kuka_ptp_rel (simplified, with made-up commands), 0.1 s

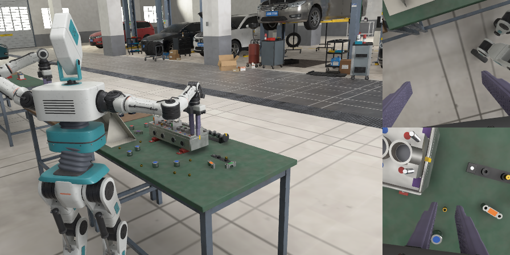R joints 109 105 -100 100 87 -99 27, 288 -587 155, 1 1 -100, -52 -86 -1, 33. L joints 152 68 -118 114 122 -109 0, 330 334 351, 0 0 -100, -71 -71 0, 128. Torso joints 386. Base. Camera -1467 -1002 763, 92 23 -30, 23 -97 -5

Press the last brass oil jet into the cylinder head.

R: PTP_REL {A1 -0.34, A2 -0.75, A3 0.40, A4 -5.15, A5 -0.59, A6 0.30, A7 -3.85}
R: GRIP(35.8)
L: PTP_REL {A1 0.05, A2 -0.03, A3 0.03, A4 -0.11, A5 0.05, A6 -0.09, A7 -0.05}
